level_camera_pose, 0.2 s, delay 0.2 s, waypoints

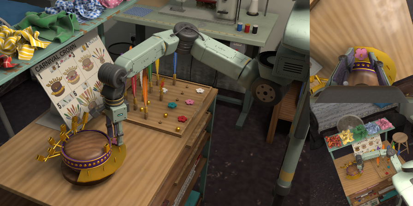R -128 784 961, 0 100 0, 49 0 -87, 41. Base. Camera 874, 0 56 83, 100 -1 0
R468696490500600500549500413041 B500500500

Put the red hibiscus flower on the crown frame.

R473686495500600500563500422041
